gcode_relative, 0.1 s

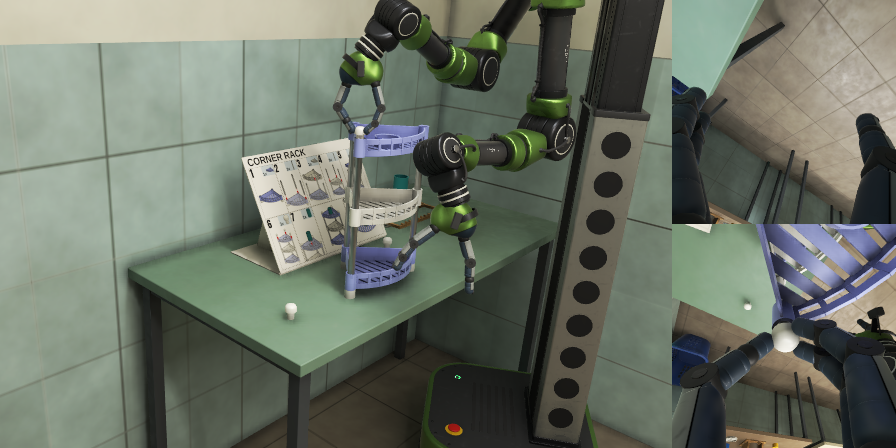R 436 343 396, -7 15 -99, -99 -14 5, 15, tips 0 -17 145, 12 15 146, -12 15 146. L 244 489 147, 22 24 -95, -97 -8 -25, 126, tips 0 75 145, 12 -74 147, -12 -74 147. Base. Camera 210 1671 660, 18 -92 -34, -98 -21 5

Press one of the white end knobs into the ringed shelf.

T1 G91 G1 X0.2 Y0.1 Z-2.4 A0.0 B0.0 C0.0 S0.0
